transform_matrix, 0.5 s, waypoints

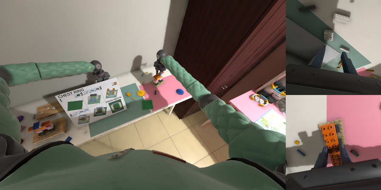R 893 -78 118, 0 0 -100, -70 -72 0, 31. L 722 379 96, -17 -27 -95, 84 -54 0, 45. Base. Head 5 55. Camera 138 10 847, 56 5 -83, 9 -100 0
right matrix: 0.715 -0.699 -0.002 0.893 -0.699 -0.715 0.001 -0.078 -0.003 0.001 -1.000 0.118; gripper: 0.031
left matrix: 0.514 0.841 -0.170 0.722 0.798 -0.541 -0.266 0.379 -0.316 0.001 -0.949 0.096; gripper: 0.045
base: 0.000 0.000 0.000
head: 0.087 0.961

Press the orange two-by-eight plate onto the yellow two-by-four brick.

right matrix: 0.716 -0.698 -0.003 0.894 -0.698 -0.716 0.000 -0.078 -0.003 0.002 -1.000 0.117; gripper: 0.021
left matrix: 0.397 0.906 -0.148 0.710 0.851 -0.424 -0.310 0.413 -0.344 -0.003 -0.939 0.063
